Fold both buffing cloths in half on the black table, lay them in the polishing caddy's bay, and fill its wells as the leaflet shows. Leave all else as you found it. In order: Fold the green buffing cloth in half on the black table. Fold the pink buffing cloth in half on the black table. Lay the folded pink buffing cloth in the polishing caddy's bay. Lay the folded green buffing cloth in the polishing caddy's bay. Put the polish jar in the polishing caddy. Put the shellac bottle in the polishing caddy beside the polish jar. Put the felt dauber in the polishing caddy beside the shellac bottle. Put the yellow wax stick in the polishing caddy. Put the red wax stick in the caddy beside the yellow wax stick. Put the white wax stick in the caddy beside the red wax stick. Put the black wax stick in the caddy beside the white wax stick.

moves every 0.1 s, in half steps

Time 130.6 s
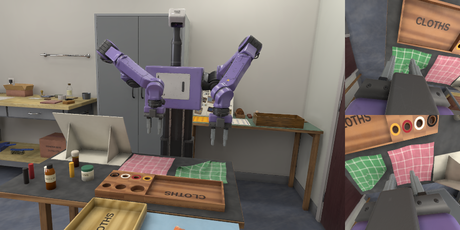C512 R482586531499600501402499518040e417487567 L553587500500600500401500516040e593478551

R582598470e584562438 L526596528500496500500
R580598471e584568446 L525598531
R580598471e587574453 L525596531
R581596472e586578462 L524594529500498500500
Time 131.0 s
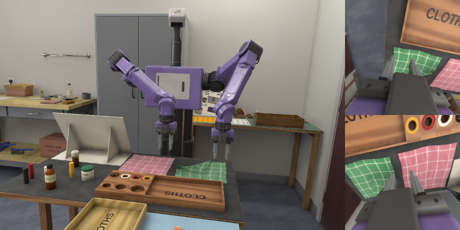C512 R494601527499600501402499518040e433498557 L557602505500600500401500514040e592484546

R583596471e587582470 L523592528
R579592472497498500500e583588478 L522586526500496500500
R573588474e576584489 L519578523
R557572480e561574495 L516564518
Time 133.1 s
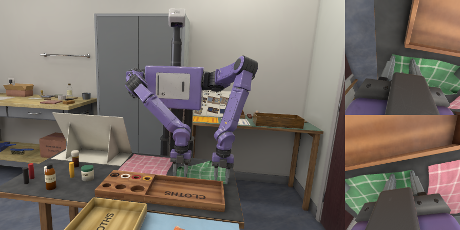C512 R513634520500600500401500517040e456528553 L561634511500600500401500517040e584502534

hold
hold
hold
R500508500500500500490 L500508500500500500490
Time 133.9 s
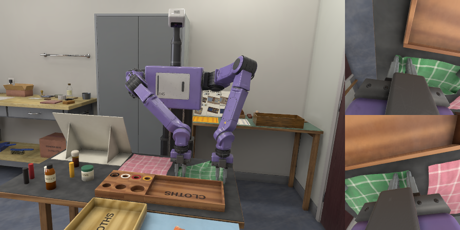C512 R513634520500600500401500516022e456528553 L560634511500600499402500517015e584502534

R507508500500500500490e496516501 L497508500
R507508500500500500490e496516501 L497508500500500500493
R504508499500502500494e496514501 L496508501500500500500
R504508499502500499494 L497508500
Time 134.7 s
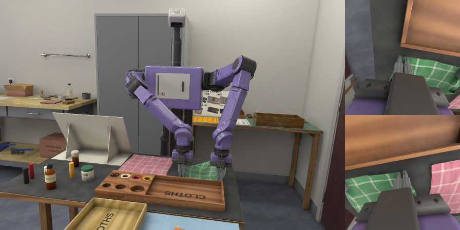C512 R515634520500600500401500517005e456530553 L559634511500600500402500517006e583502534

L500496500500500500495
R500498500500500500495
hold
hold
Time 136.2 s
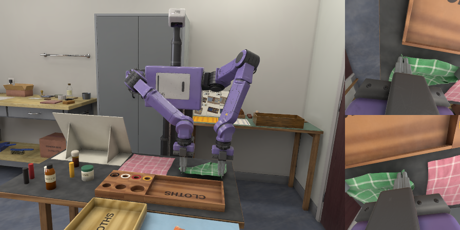C512 R517622517501600500401501517002e455522553 L560622509500600499401500517002e588494539

R519374459e500450503 L520374463e561446559
R518370460e504446505 L518368464e549446560
R514368465e506446508 L516366468502498499500e541448562
R511370472e506446508 L513368473e531452559
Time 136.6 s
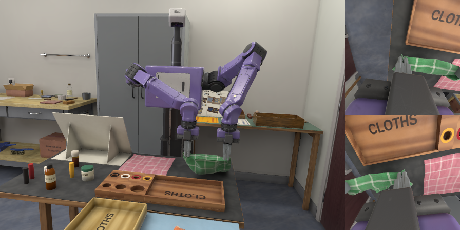C512 R520600510500600500401500517002e455513553 L563600502500600500401500517002e598484549

R509378476e507452510 L511376477e525460554
R509400481e507462510 L509398481
R507426485 L508422487
R504458492 L506454491
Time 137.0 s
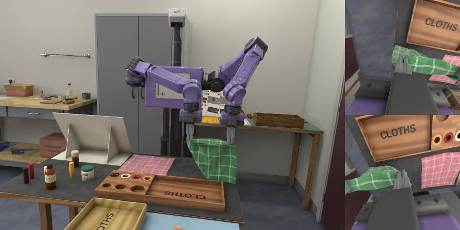C512 R522581506500600500401500517002e456506555 L565581499500600500401500516002e602478557

hold
R499496498
hold
hold
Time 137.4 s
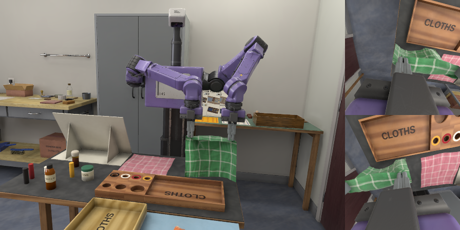C512 R522579506500600500401500517002e457505555 L565579499500600500401500516002e602478558

hold
hold
hold
R502520516 L503518515
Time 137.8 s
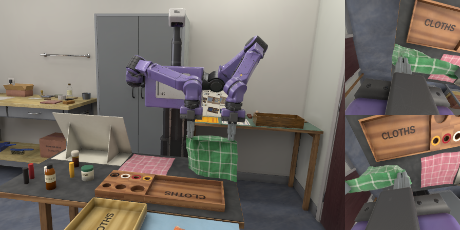C512 R522579505500600500401500517002e457505555 L565579499500600500401500516002e602478558

R505540534 L507540532
R508562554 L510562554
R509574566e490508497 L511574566
R510586577e495514496 L513584578
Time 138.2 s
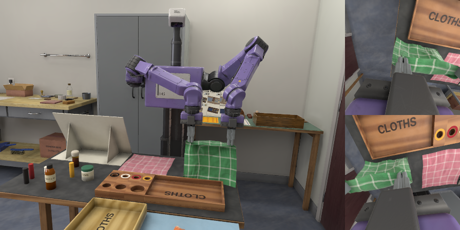C512 R523586511500600500401500517002e456505555 L566586504500600500401500516002e603478558

R513594585e502520496 L513594585
R514598589e510520497 L514598589e492514479
R512600588e518528497 L514600587e480516465
R511604576e510554493 L511602576e464524452
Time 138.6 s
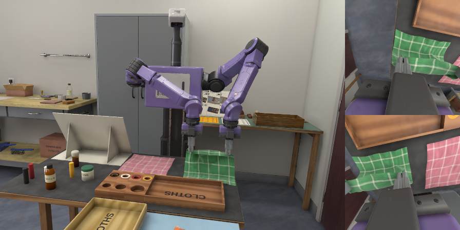C512 R526605528500600500401500517002e457509554 L569605521500600500401500516002e602481555

R509602563e500578490 L509600560e448532439
R506588542e498578491 L507586540e446534440
R502568526e496564495 L503566525e456532450
R501542512e497542500 L501540512
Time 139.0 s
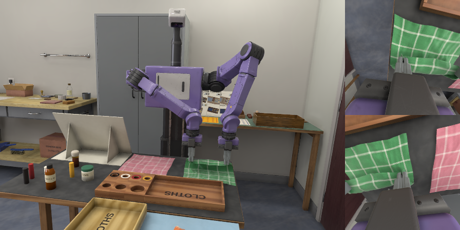C512 R527620536500600500401500517002e457521553 L570621529500600500401500516002e593486545

Re492532499
L501504502
R498500501
hold
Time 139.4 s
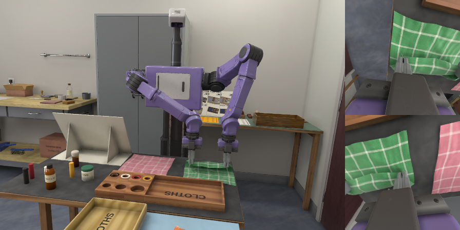C512 R527623537500600500401500517002e456526553 L570623530500600500401500516002e592488544

hold
hold
hold
Re484524499
Re474548499
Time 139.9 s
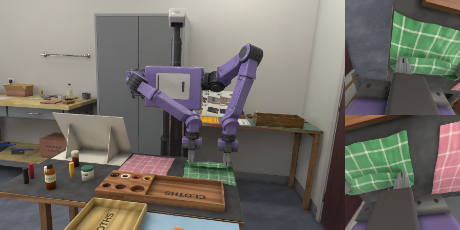C512 R527623537500600500401500517002e456526553 L570623530500600500401500516002e592488544

Re467568502
Re468574507
R499500496e471572511 L499500496
R497500475e486556511 L499500476
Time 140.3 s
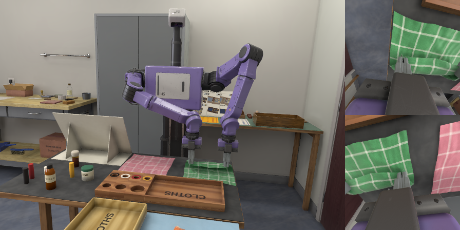C512 R527623537500600500401500517002e450539554 L570623530500600500401500516002e592488543

R495500449e500530507 L498498450
R493500423e514514505 L496498424
R492504409e524510505 L492502409
R492518412e532516509 L494518410
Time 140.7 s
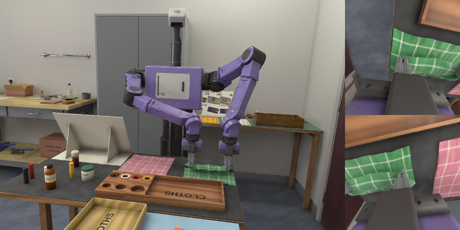C512 R526623528500600500401500517002e451543555 L569623521500600500401500516002e596492543

R494532425e539522513 L494534425
R495544446e539526516 L494546448
R500548466e537528517 L491548467
R509544481 L485544483
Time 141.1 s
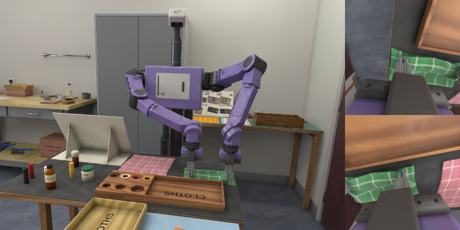C512 R525630515500600501401500517002e458548557 L568630508500600501401500516002e595501539

R514534489497500500510 L484534495498500501510
R509520496497500500509 L493522500498500501509
R498510501500500500508 L503510500498500501511
R488502504 L512502499
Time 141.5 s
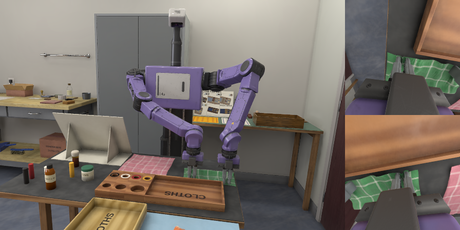C512 R526634514500600500401500517018e462550559 L567634507500600500401500516018e593505537

R482502503500500500507 L516502498500500500507
R481502501 L519502496
R481502501500500500507 L519502496500500500507
R482502503 L520502497
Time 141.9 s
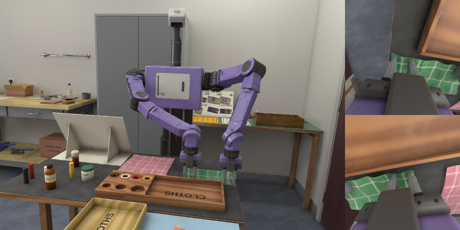C512 R524634514500600500401500517032e458549558 L569634507499600500401499516032e595505537

R484502502 L519502499
R488502501
hold
hold
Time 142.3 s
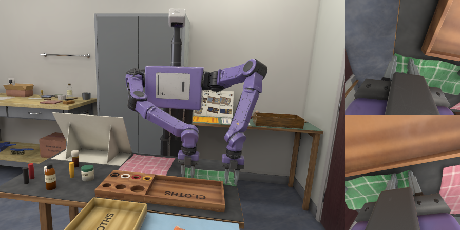C512 R522634515500600500401500517032e456549558 L571634507499600500401499516032e597505538

hold
R496478501 L500478500
R490454503e471478487 L494452502
R466434508e439464481 L465434506
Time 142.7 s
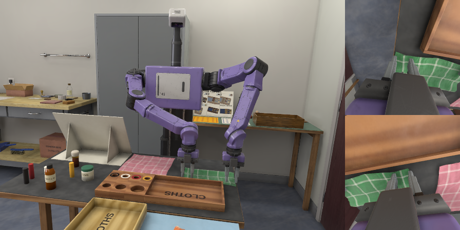C512 R521631515500600500401500517032e454547556 L571631507499600500401499516032e597503539

R433434514e407460482 L431434514e469448505
R401448521e382462488 L397450521e439456488
R379468525500502500508e371470500 L379468525502498499508e417468479
R370482526e371476513 L370482526e405478476
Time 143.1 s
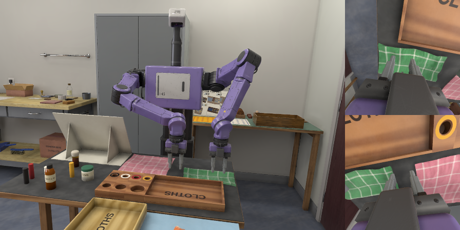C512 R507621518500600499401500517040e435541554 L556621510500600499401500516040e589495539

R370488526e373478524 L367488526e399486477
R371492530e380480533 L369492527e400492482
R371496530503502500500e385484543 L369494527500498500500e399498487
R368502530e391488551 L369500527e401506491
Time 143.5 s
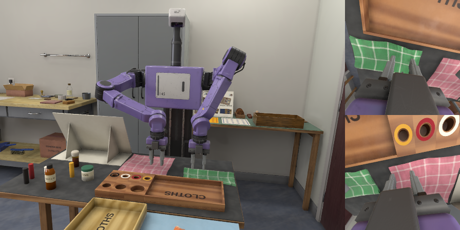C512 R482620523500600499402500518040e414537560 L530620515500600500401500515040e571493535

R369506527e397490559 L367504526e401514494
R369512527501502502500e404492566 L369510527e403520497
R371516528e411494571 L370514526e406526500
R377516528e419496572 L376516527500498503500e411532504
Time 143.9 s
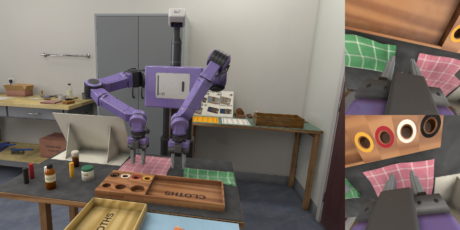C512 R461621527500600500402500519040e396536571 L510621519501600500401501514040e553496534

R386516524500502500500e431496571 L383516524e419534508
R408516520e448498558 L407514519e436530507
R433516514 L432514513e453524507
R464512509 L463510507e472518503
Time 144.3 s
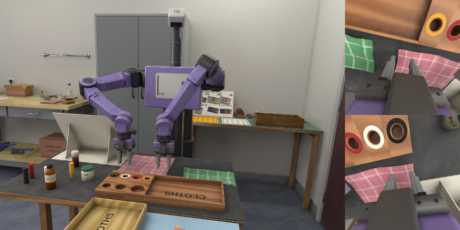C512 R443624531501600500402501520040e386535582 L491624523500600500401500513040e541501536

R485506503 L484506502e488510501
hold
L500500500500500500500
hold
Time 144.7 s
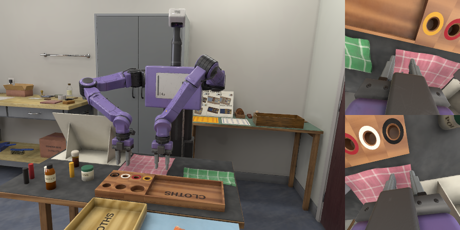C512 R442625532500600500402500520040e385536583 L490625523500600500401500513040e539502536

hold
hold
hold
Re504488492
Re507474485
